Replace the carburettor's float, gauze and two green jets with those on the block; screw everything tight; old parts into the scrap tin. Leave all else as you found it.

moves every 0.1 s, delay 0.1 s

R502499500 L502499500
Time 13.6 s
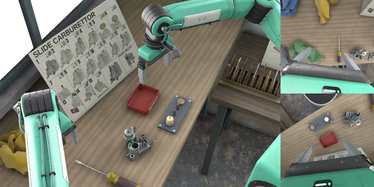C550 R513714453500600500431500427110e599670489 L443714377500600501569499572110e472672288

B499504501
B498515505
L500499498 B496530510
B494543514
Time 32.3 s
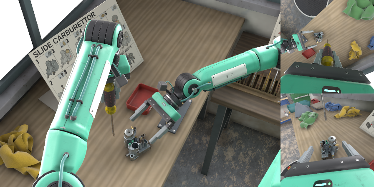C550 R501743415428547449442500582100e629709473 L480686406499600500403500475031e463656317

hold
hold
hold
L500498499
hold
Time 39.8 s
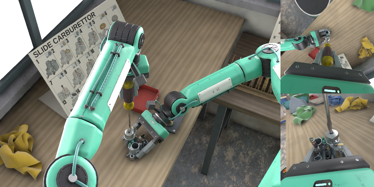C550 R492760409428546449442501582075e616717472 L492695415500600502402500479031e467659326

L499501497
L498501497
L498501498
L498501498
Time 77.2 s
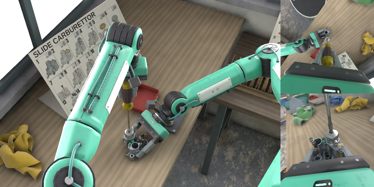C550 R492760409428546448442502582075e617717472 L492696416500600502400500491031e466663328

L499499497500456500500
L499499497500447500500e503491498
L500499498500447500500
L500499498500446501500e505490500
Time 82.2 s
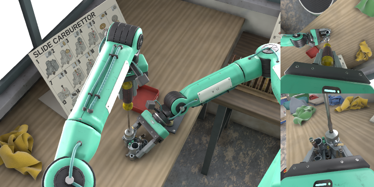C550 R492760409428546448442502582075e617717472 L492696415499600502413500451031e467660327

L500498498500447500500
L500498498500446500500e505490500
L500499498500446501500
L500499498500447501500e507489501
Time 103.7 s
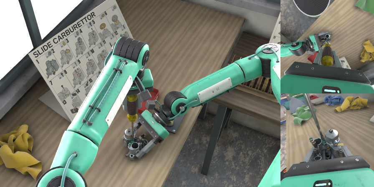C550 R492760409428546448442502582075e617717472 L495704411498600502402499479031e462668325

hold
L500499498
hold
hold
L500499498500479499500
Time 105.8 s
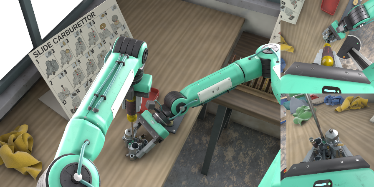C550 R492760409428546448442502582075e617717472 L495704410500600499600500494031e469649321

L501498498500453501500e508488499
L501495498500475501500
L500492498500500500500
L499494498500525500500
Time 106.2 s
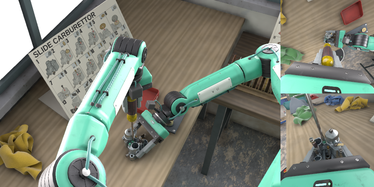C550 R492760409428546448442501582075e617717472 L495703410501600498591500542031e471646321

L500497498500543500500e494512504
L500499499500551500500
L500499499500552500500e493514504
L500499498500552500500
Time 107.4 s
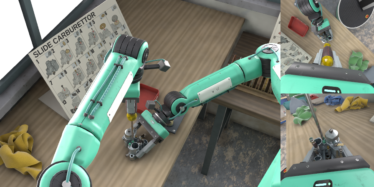C550 R492760409428546448442501582075e617717472 L495703410498600500480500402031e464662323

L501499499501553500500e496512502
L501500498500553500500
L500500498500549500500e497511502
L501501499500530500500
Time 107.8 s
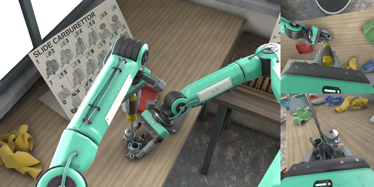C550 R492760409428546448442501582075e617717472 L495703410499600502417500445031e462667324

L501500499500511500500
hold
L502499500
L502499500
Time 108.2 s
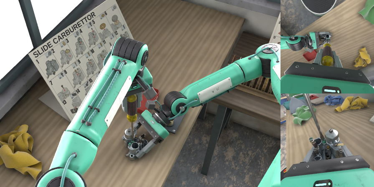C550 R492760409428546448442501582075e617717472 L495704410499600502408500461031e462667324

L502499500
L501500499
L500501498501500499500
hold
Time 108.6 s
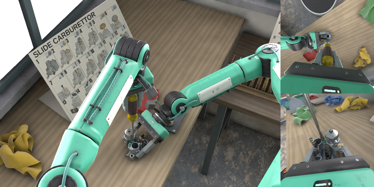C550 R492760409428546448442502582075e617717472 L495704411499600501408499461031e462667325

hold
hold
L500499498501478500500
L499499498501455500500e502492498
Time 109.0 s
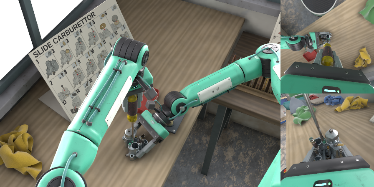C550 R492760409428546448442502582075e617717472 L495704411499600502410500457031e462667324

L499499498501447500500
L500499499500446500500e504489499
L500499499500446500500
L500499498500447500500e505489500
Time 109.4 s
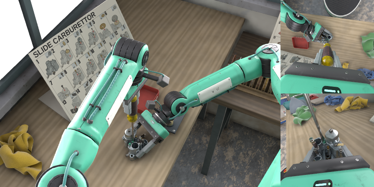C550 R492760409428546448442501582075e617717472 L495704411499600501467500406031e464662324

L500499498501447500500
L500499498500446501500e505489500
L500499499500446500500
L500499498500447501500e506488500
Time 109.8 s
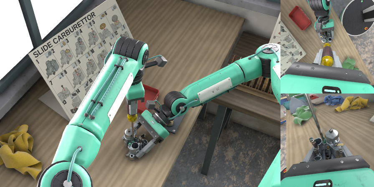C550 R492760409428546448442501582075e616717472 L495704410499600499545500411031e465657323

L500499498500447501500
L500499498500446500500e507488499
L500499498500446500500
L500499498500446501500e507487499
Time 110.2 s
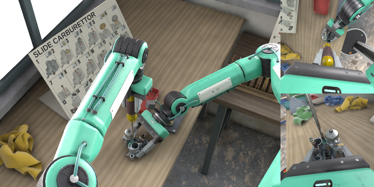C550 R492760409428546448442502582075e617717472 L495704410500600499596500471031e468652322

L500499498500447501500
L500498498500451500500e508487499
L500495498500472500500
L500492498500499501500
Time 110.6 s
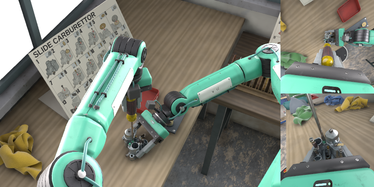C550 R492760409428546448442502582075e617717472 L495704410501600499591499542031e471646321

L500494499500526501500
L500497499500544500500e494513504
L500499498500551500500
L500499498500552500500e493514504
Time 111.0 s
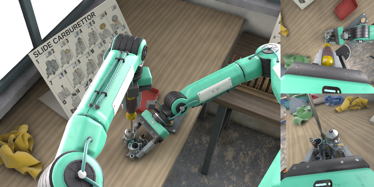C550 R492760409428546448442502582075e617717472 L495702410500600498600500500031e469650321

L500499498500552500500
L500499499500552500500e495514504
L500499498500552500500
L501499498500552500500e495513503
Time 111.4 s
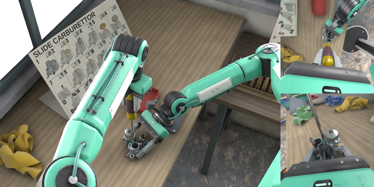C550 R492760409428546448442502582075e617717472 L495702410499600499571500429031e466656322

L500499498500552500500
L500499499500552500500e496512503
L500500499500552500500
L501500499500552500500e496512503
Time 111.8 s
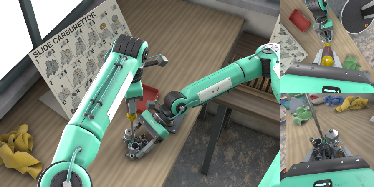C550 R492760409428546448442502582075e617717472 L494702410498600500500500400031e464661323

L501500498500553500500
L501500498500553500500e496512502
L500501499500552500500
L500500499501549500500e497511502
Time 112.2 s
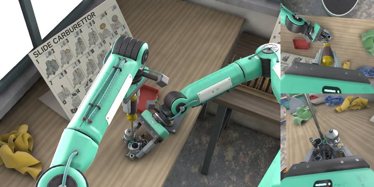C550 R492760409428546448442501582075e617717472 L495703410499600501429500430031e462666324

L501501498501531500500
hold
L501499499
L502499500
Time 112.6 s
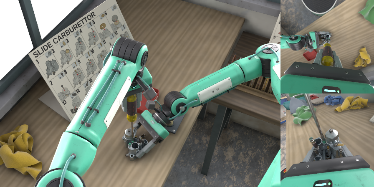C550 R492760409428546448442501582075e617717472 L495703410499600503408500461031e462668324

L502499501500500500500
L502499501
L501500499
L500501497501500499500
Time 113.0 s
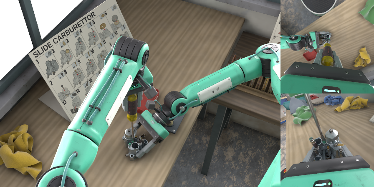C550 R492760409428546448442502582075e617717472 L495704411498600502408499461031e462667325

hold
hold
hold
L500499498500478500500
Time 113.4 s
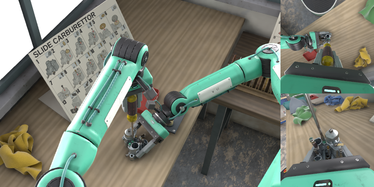C550 R492760409428546448442502582075e617717472 L495704411499600502408500461031e462668324

L500499498500455499500e502492498
L500499498500447499500
L500499498500447500500
L501499498500446500500e504490500
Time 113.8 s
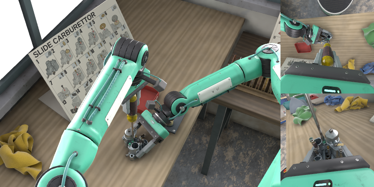C550 R492760409428546448442501582075e617717472 L495704410499600501449500414031e463664324

L500499498500446500500
L500499498500447500500e505489500
L500499499500447500500
L501499498500447500500e506489500
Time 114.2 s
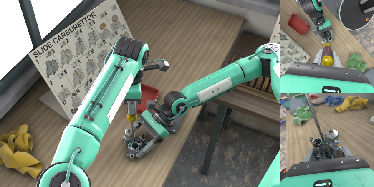C550 R492760409428546448442502582075e617717472 L495704410498600500526500404031e465659323

L500499498500446500500
L500499498500446500500e505489499
L500499498500446500500
L501499498500447501500e507488499
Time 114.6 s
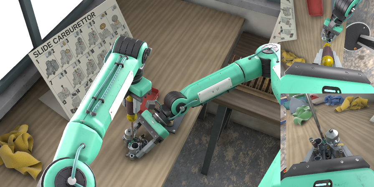C550 R492760409428546448442501582075e617717472 L495704410499600499588500452031e467654322

L500499498500447500500
L500499499500446500500e507487499
L500498499500450500500
L501495498500473501500
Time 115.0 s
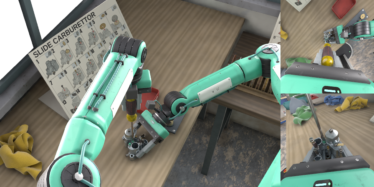C550 R492760409428546448442501582075e617717472 L495704410501600498595499530031e470648321

L500493498500499501500
L500494498500525500500e499505502
L500497498500544500500e495511503
L500498498500551500500
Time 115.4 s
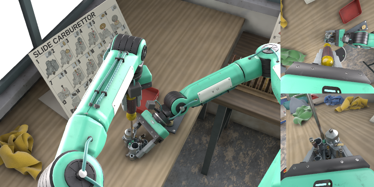C550 R492760409428546448442502582075e617717472 L495702410500600498598500520031e469649321

L500499499500552500500e493515504
L500499499500552500500
L500499498500552500500e495513503
L500499498500552500500
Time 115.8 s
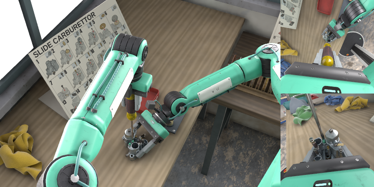C550 R492760409428546448442502582075e617717472 L495702410499600499583500445031e467655322

L500499498500553500500e495513503
L500499499500553500500
L500500499500552500500e495513502
L500500499500552500500
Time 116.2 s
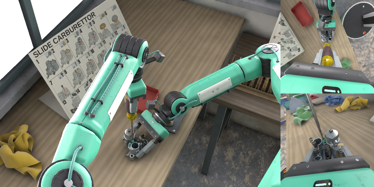C550 R492760409428546448442501582075e617717472 L495702410498600500519500402031e464660323

L501500499500552500500e496512502
L501500498500552500500
L501500498500553500500e496512501
L500500499500553500500
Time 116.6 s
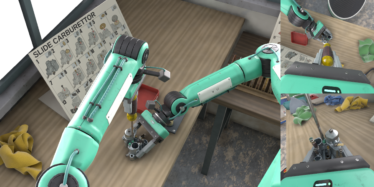C550 R492760409428546448442501582075e617717472 L495703410498600501444500417031e463665324

L500500499500549500500e497511502
L501501498500530500500
L501500498501511500500
L501500499
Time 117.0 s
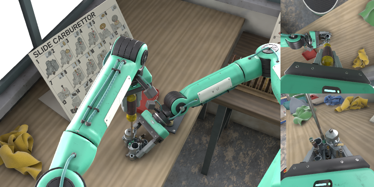C550 R492760409428546448442501582075e617717472 L495703410499600502408500460031e462668324

L502499500
L502499501
L502500501
L501500499
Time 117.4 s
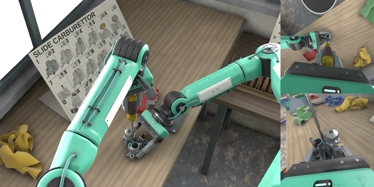C550 R492760409428546448442502582075e617717472 L495704411499600502408499461031e462668325

L500501497501500499500
hold
R500499498
hold
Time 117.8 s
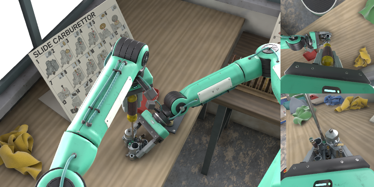C550 R492760409428546448442502582075e617717472 L495704411499600502408500461031e462668325

hold
L500499498500478499500
L500499498500455499500e503492499
L500499498500447500500
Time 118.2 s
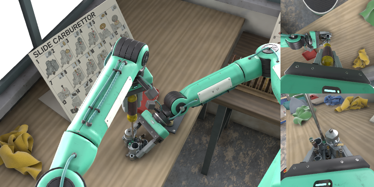C550 R492760409428546448442502582075e617717472 L495704411499600502419500441031e462667324

L500499498500447500500e504490500
L500499498500446500500
L500499498501446500500e504490500
L500499498501446500500
